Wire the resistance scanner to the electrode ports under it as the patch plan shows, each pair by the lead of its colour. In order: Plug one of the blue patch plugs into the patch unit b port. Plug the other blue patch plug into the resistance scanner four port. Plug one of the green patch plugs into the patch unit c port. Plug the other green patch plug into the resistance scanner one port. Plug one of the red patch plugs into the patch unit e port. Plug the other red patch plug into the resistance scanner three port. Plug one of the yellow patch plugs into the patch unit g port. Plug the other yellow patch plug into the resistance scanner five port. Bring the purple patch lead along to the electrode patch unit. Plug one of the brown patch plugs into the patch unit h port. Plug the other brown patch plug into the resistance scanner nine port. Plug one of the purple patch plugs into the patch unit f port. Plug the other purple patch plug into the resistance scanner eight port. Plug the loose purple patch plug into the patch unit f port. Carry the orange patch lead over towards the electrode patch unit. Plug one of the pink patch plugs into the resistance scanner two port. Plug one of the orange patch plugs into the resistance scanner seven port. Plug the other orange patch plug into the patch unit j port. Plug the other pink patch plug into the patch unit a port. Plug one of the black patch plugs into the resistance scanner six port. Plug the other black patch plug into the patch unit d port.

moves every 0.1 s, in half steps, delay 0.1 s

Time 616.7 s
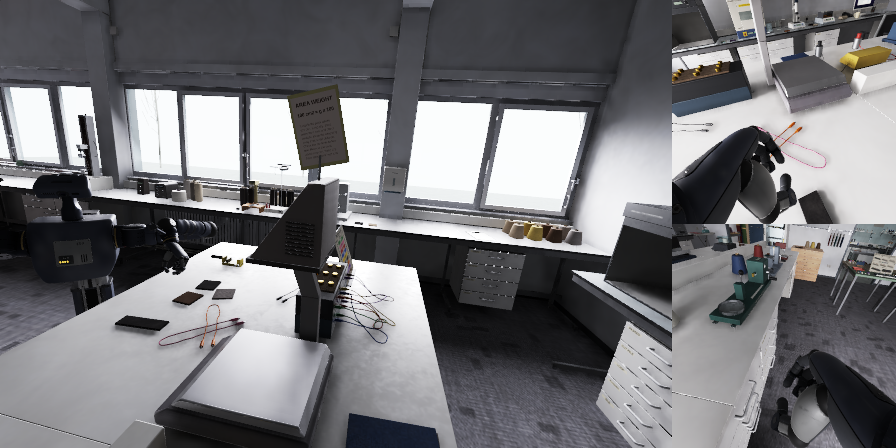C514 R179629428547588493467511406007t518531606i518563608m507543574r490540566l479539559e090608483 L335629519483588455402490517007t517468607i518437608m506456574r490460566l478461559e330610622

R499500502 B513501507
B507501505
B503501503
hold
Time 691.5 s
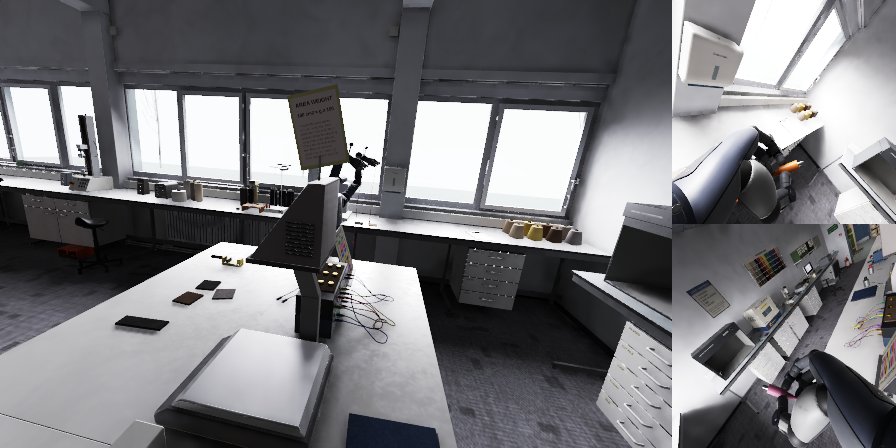C514 R561516777590538520518510402002t518534606i519557608m507544564r490543557l478541552e492568764 L611516956567538437435490425002t518466606i519444608m507455563r490457556l478458551e565569999

E356545
E346548
E344548
E352546
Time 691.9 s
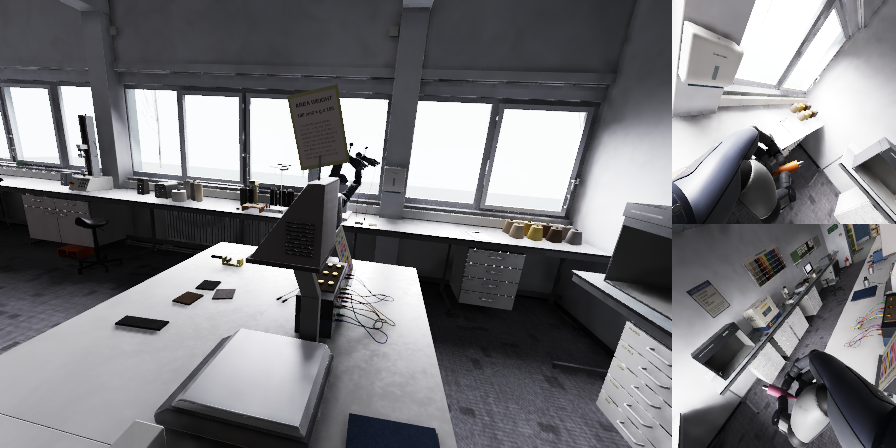C514 R561516777590538520518510402002t518534606i519557608m507544564r490543557l478541552e492568764 L611516956567538437435490425002t518466606i519444608m507455563r490457556l478458551e565569999

E369541
E393533
E425523
E458513
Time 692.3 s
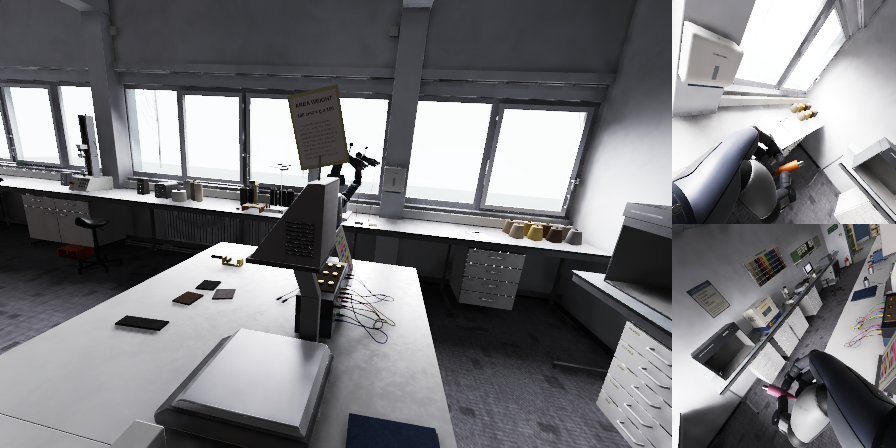C514 R561516777590538520518510402002t518534606i519557608m507544564r490543557l478541552e492568764 L611516956567538437435490425002t518466606i519444608m507455563r490457556l478458551e565569999

hold
hold
hold
hold
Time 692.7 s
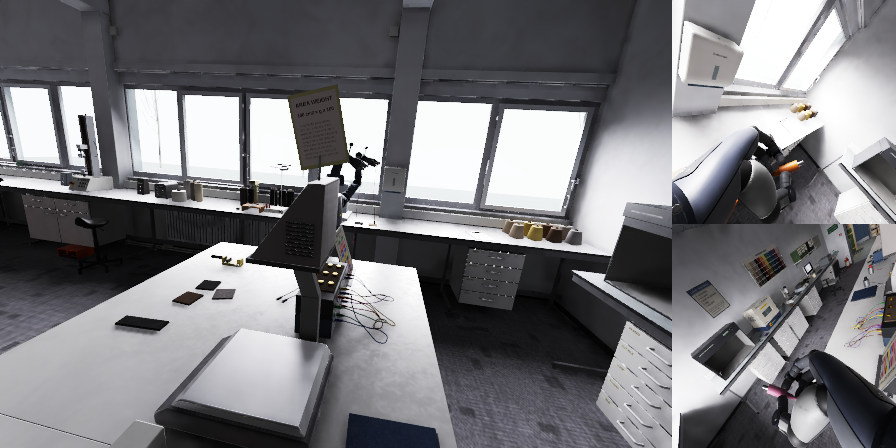C514 R561516777590538520518510402002t518534606i519557608m507544564r490543557l478541552e492568764 L611516956567538437435490425002t518466606i519444608m507455563r490457556l478458551e565569999

hold
hold
hold
hold
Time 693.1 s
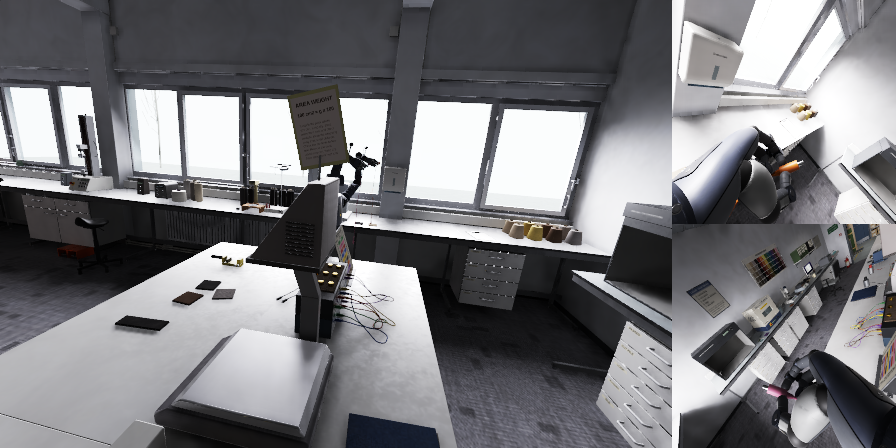C514 R561516777590538520518510402002t518534606i519557608m507544564r490543557l478541552e492568764 L611516956567538437435490425002t518466606i519444608m507455563r490457556l478458551e565569999

hold
hold
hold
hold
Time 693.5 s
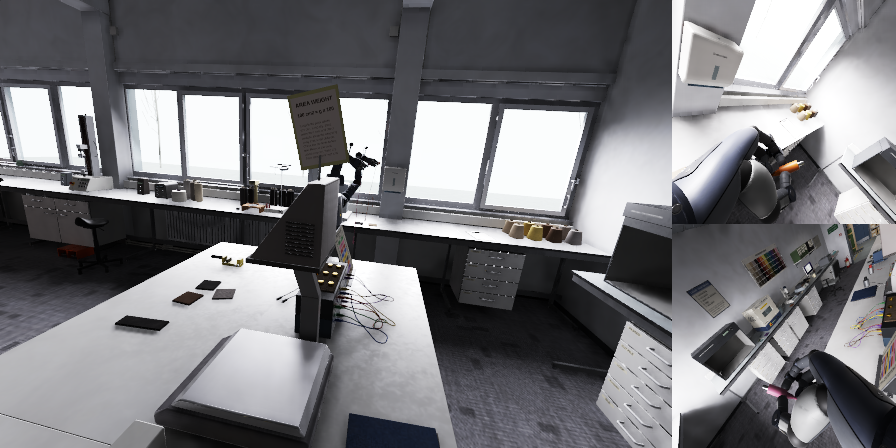C514 R561516777590538520518510402002t518534606i519557608m507544564r490543557l478541552e492568764 L611516956567538437435490425002t518466606i519444608m507455563r490457556l478458551e565569999

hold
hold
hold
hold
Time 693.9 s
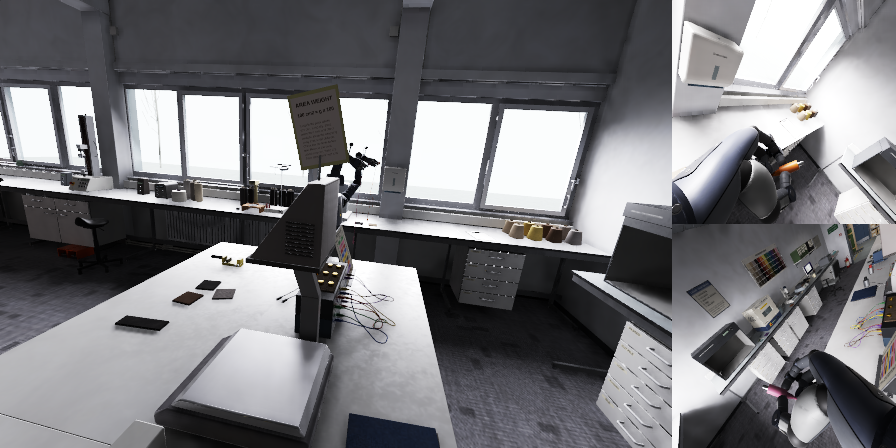C514 R561516777590538520518510402002t518534606i519557608m507544564r490543557l478541552e492568764 L611516956567538437435490425002t518466606i519444608m507455563r490457556l478458551e565569999

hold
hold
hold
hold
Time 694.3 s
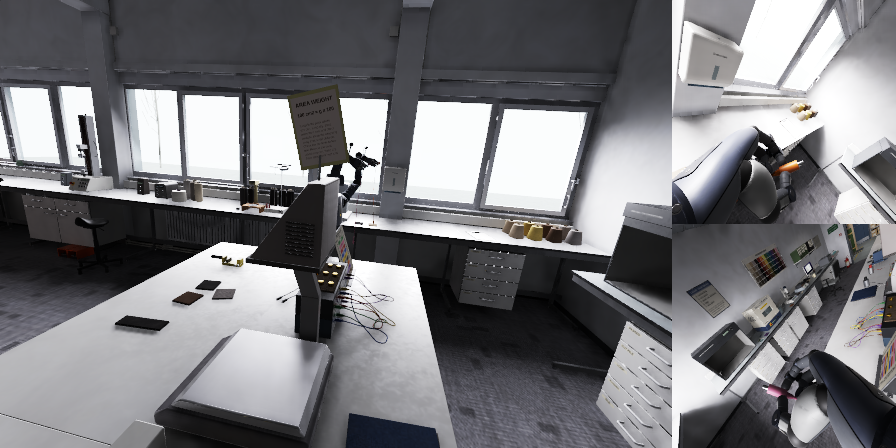C514 R561516777590538520518510402002t518534606i519557608m507544564r490543557l478541552e492568764 L611516956567538437435490425002t518466606i519444608m507455563r490457556l478458551e565569999

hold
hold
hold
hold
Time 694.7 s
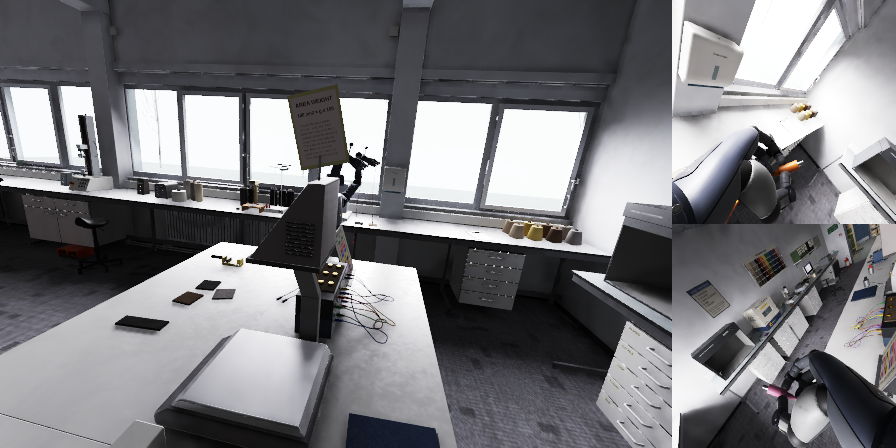C514 R561516777590538520518510402002t518534606i519557608m507544564r490543557l478541552e492568764 L611516956567538437435490425002t518466606i519444608m507455563r490457556l478458551e565569999

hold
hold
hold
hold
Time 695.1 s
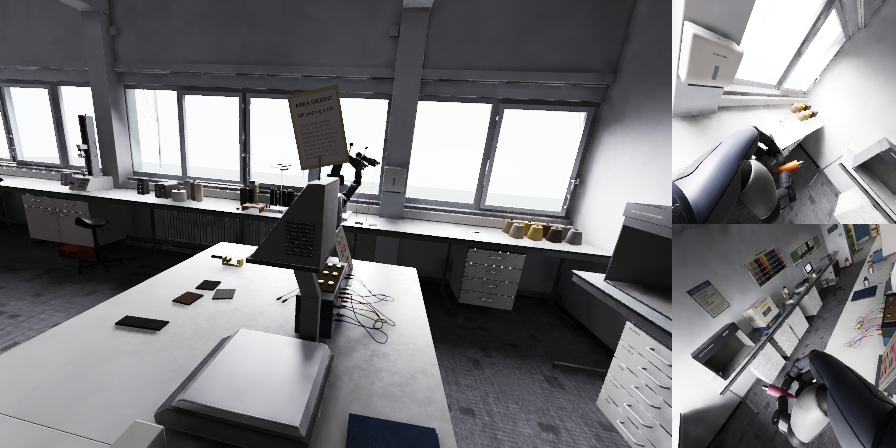C514 R561516777590538520518510402002t518534606i519557608m507544564r490543557l478541552e492568764 L611516956567538437435490425002t518466606i519444608m507455563r490457556l478458551e565569999

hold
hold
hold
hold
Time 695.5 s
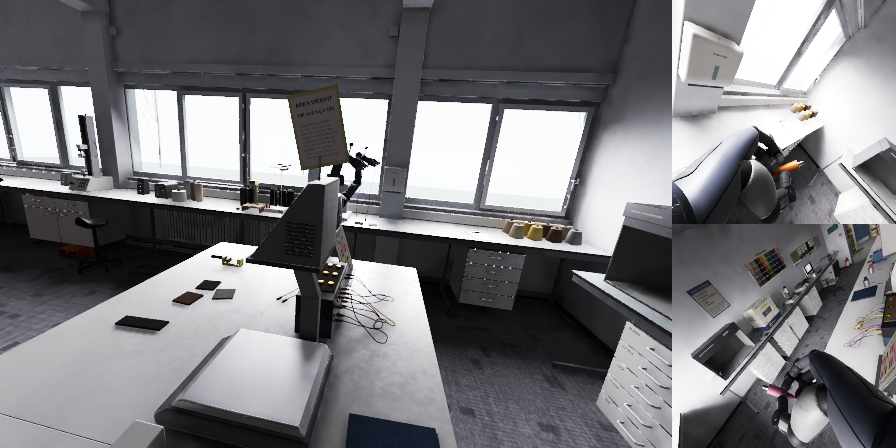C514 R561516777590538520518510402002t518534606i519557608m507544564r490543557l478541552e492568764 L611516956567538437435490425002t518466606i519444608m507455563r490457556l478458551e565569999

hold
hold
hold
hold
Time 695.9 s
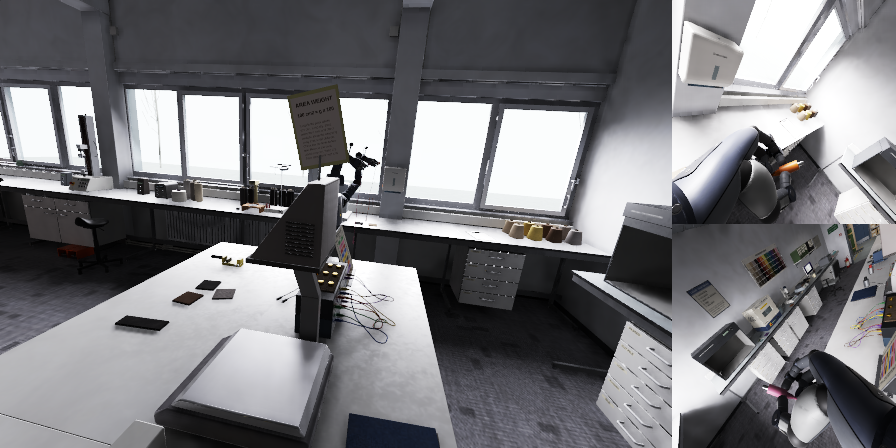C514 R561516777590538520518510402002t518534606i519557608m507544564r490543557l478541552e492568764 L611516956567538437435490425002t518466606i519444608m507455563r490457556l478458551e565569999

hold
E502499
E516495
E541487
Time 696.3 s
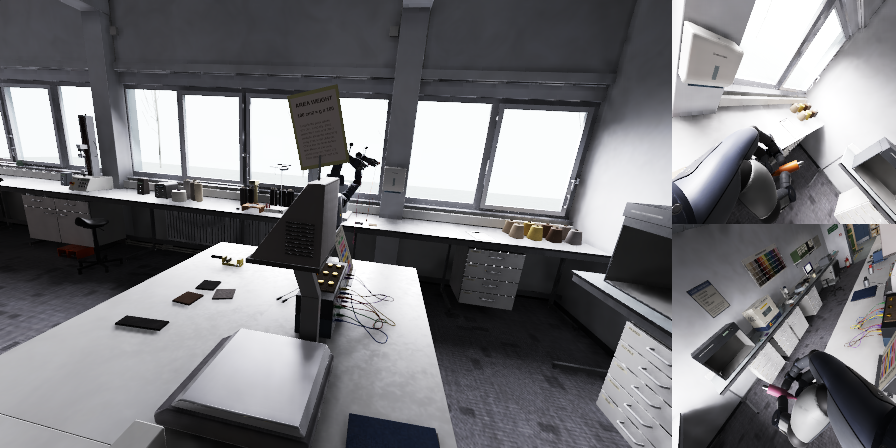C514 R561516777590538520518510402002t518534606i519557608m507544564r490543557l478541552e492568764 L611516956567538437435490425002t518466606i519444608m507455563r490457556l478458551e565569999

E572478
E602468
E628460
E646455
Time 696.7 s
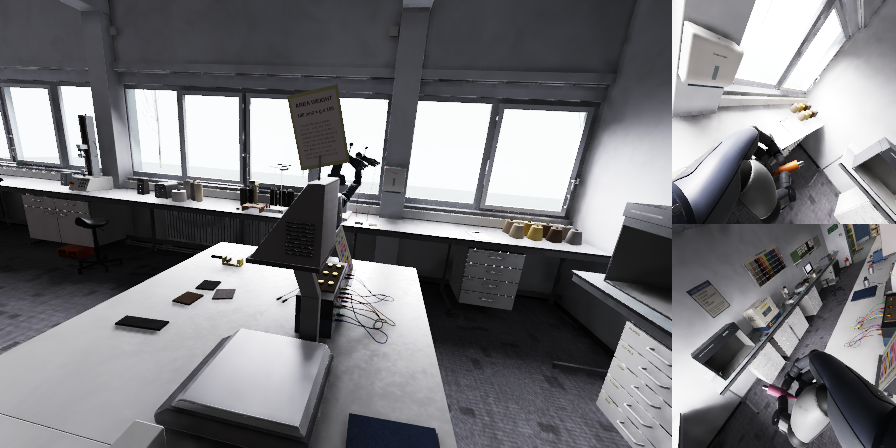C514 R561516777590538520518510402002t518534606i519557608m507544564r490543557l478541552e492568764 L611516956567538437435490425002t518466606i519444608m507455563r490457556l478458551e565569999

E656452
E655452
E646455
E627461
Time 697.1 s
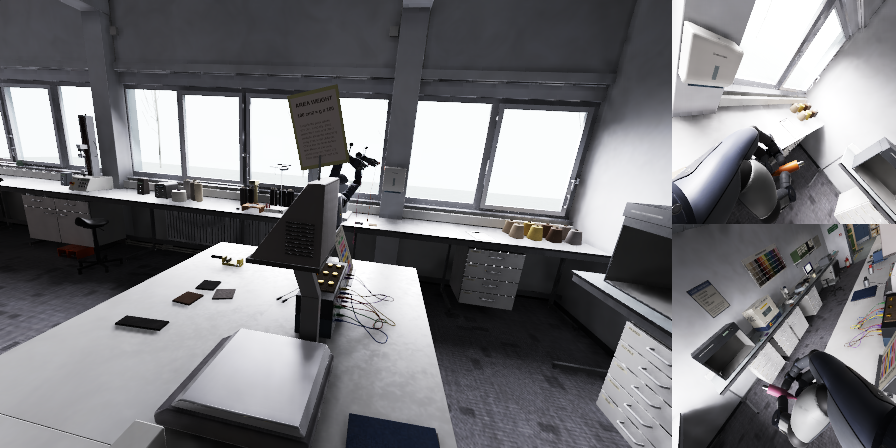C514 R561516777590538520518510402002t518534606i519557608m507544564r490543557l478541552e492568764 L611516956567538437435490425002t518466606i519444608m507455563r490457556l478458551e565569999

E601469
E568479
hold
hold
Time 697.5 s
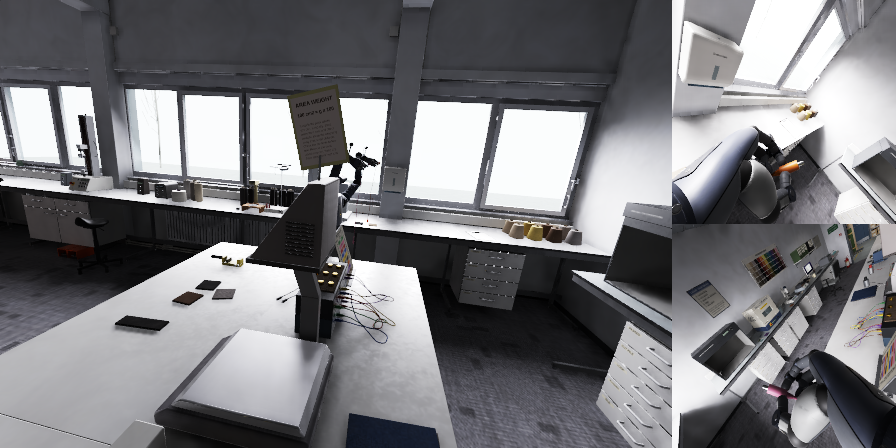C514 R561516777590538520518510402002t518534606i519557608m507544564r490543557l478541552e492568764 L611516956567538437435490425002t518466606i519444608m507455563r490457556l478458551e565569999

hold
hold
hold
hold
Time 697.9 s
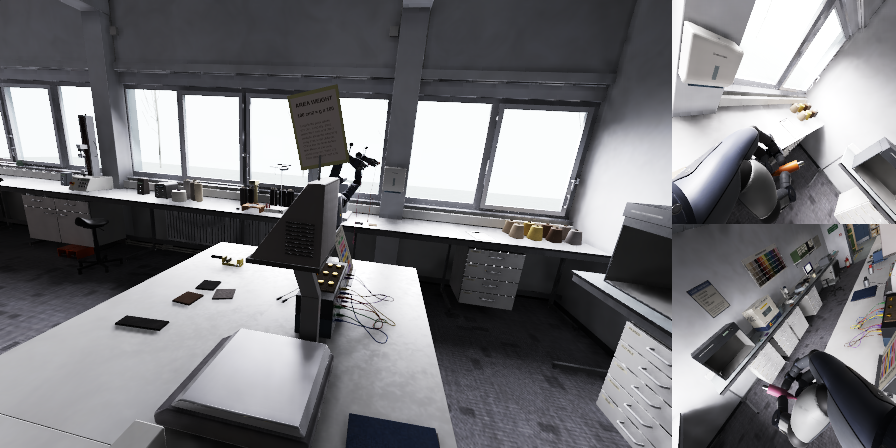C514 R561516777590538520518510402002t518534606i519557608m507544564r490543557l478541552e492568764 L611516956567538437435490425002t518466606i519444608m507455563r490457556l478458551e565569999

hold
hold
hold
hold
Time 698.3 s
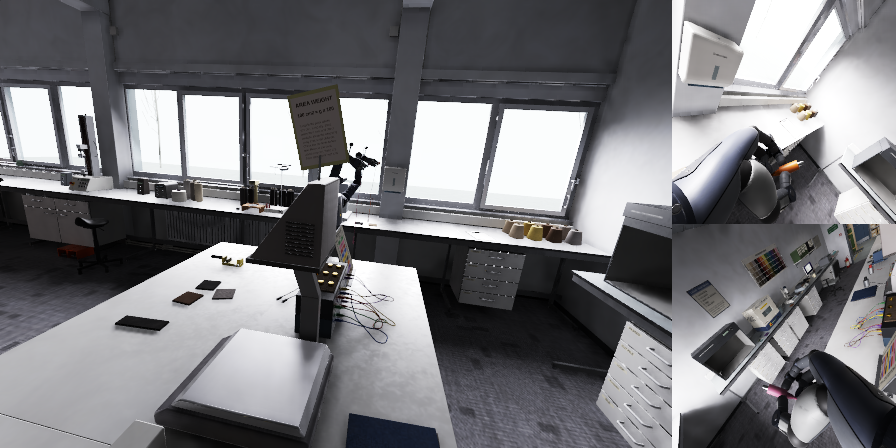C514 R561516777590538520518510402002t518534606i519557608m507544564r490543557l478541552e492568764 L611516956567538437435490425002t518466606i519444608m507455563r490457556l478458551e565569999

B496500500
B488500499
B477500498
B467500497
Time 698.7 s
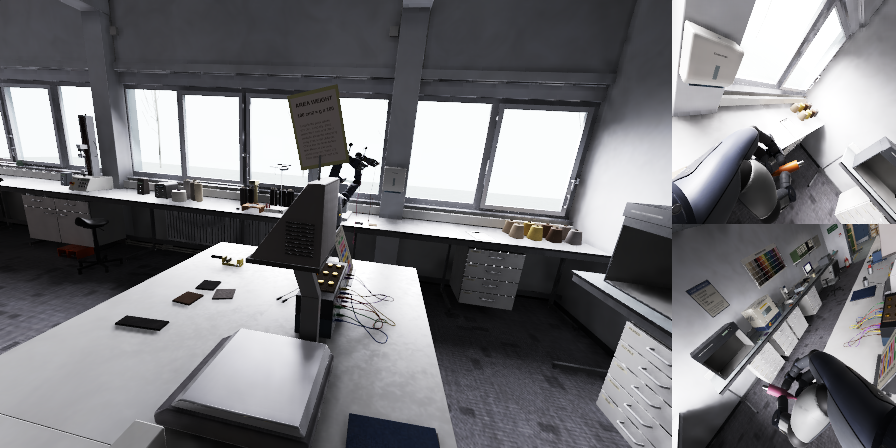C514 R559517778590538520518510402002t518534606i519557608m507544564r490543557l478541552e489568765 L609517957567538437435490425002t518466606i519444608m507455563r490457556l478458551e563569999

B457500496
B449500495
B443500494
B438500494
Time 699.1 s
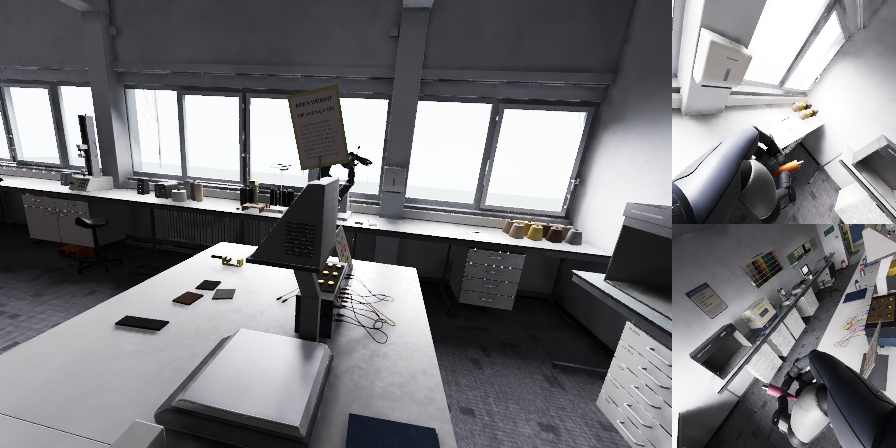C514 R538516783590538519516510402002t518534606i519557608m507544564r490543557l478541552e471568769 L589516961567538436434490426002t518466606i519444608m507455563r490457556l478458551e547569999

B435501494
B433501493
B434501495
B436500496
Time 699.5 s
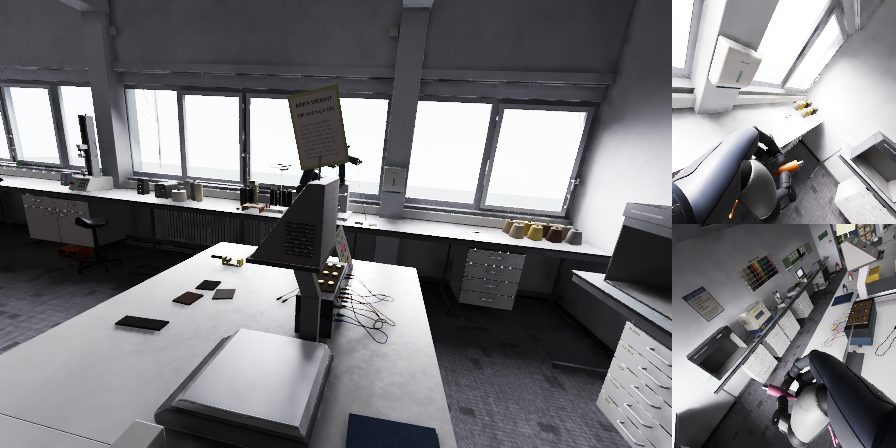C514 R507516789591538517514510402002t518534606i519557608m507544564r490543557l478541552e441568778 L563516967565538434432490427002t518466606i519444608m507455563r490457556l478458551e522569999

B441500496
B447500495
B455500495
B464500496
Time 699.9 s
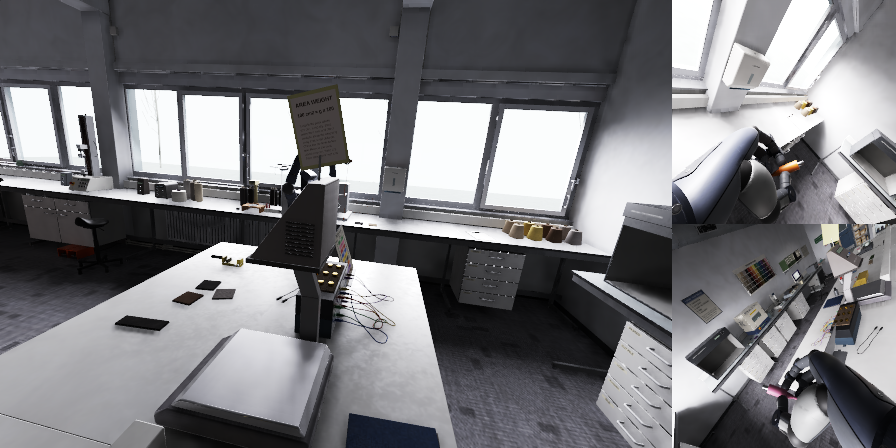C514 R482516797591538516513510401002t518534606i519557608m507544564r490543557l478541552e415568785 L539516973565538433431490428002t518466606i519444608m507455563r490457556l478458551e499569999

B474500498
B484500499
hold
hold
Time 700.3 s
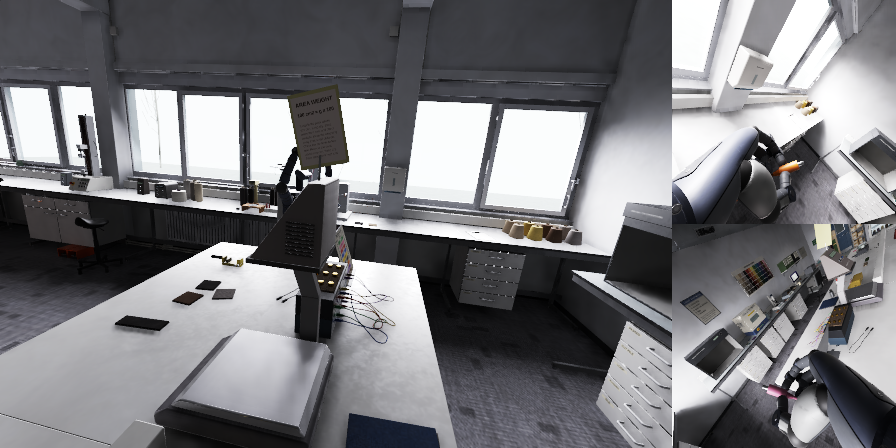C514 R471516799591538515512510401002t518534606i519557608m507544564r490543557l478541552e402568789 L530516975564538433431490428002t518466606i519444608m507455563r490457556l478458551e488569999

hold
hold
hold
hold
